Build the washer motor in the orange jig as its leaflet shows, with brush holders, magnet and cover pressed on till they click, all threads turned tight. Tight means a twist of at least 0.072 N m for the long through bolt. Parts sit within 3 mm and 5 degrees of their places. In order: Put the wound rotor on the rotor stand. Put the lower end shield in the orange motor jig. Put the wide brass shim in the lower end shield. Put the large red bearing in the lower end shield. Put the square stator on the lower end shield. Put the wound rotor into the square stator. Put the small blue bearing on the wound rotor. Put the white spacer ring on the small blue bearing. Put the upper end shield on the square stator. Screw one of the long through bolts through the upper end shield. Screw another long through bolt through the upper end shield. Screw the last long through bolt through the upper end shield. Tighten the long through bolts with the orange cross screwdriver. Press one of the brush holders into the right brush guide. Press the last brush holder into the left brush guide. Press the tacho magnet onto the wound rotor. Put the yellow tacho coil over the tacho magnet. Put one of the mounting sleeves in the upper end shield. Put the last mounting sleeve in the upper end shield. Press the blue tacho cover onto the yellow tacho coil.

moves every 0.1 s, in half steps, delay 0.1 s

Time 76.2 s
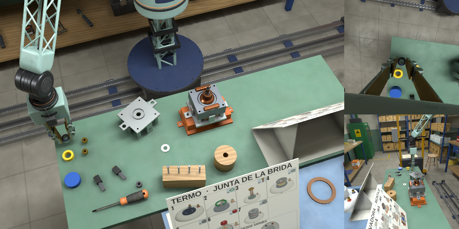C557 R398806429500600499596501529033e430638509

R585436516
R597448518
R603454518
R605460519
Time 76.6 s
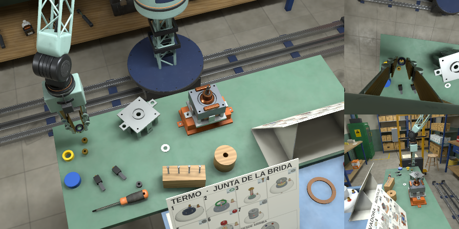C557 R414795433499600498596502529033e439627512

R605462519
R607462519
R607462519
R607464519
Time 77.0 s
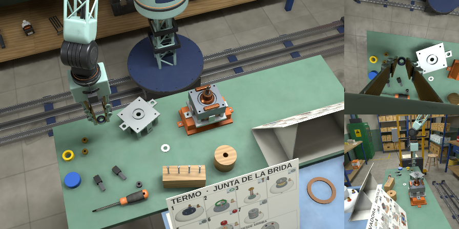C557 R436787437499600498596502529033e453616515

R607464521
R607464519
R607464519
R607462519
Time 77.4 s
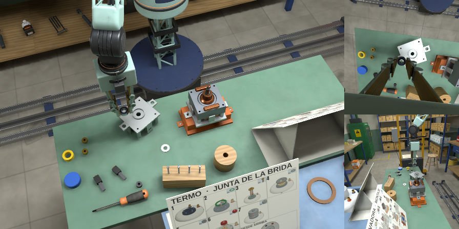C557 R457779441499600499596502529033e467607519

R607462519
R605462519
R605464519
R607464519
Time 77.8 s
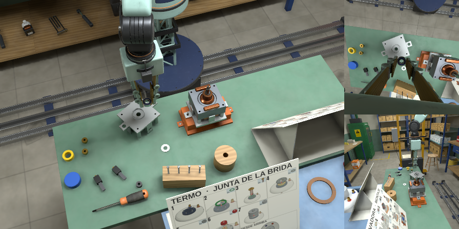C557 R479772445499600499596502529033e480600525

R607464519
R609464519
R607464519
R607464519
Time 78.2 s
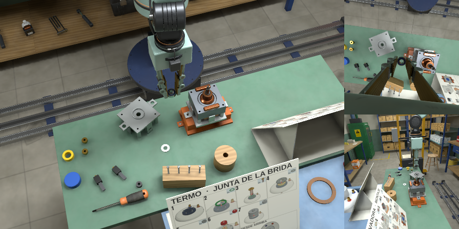C557 R504763450499600499596502529033e496593532

R605466517
R599470516
R589480515
R572492511
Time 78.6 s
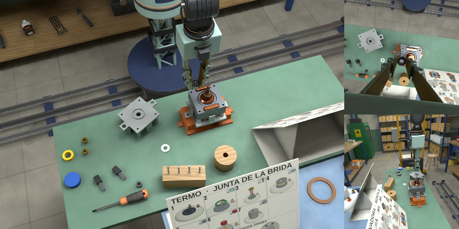C557 R522758454498600499596502530033e505591537

R553502508
R529516503
R508520501
R500516500
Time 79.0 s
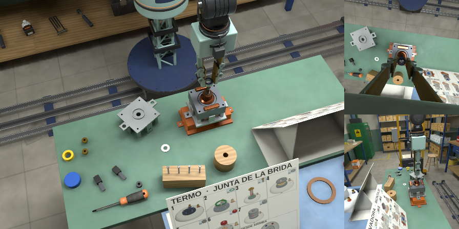C557 R531759455499600500595501530033e511591537

R498506500
hold
hold
hold
R500504500
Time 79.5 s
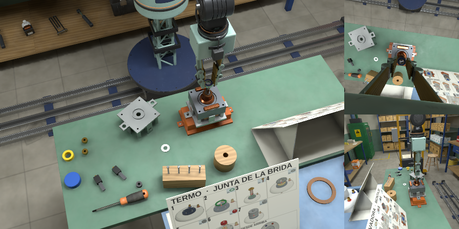C557 R531760455500600500596500530033e511592537

R502510500
R502512500
R500512500
R500510500
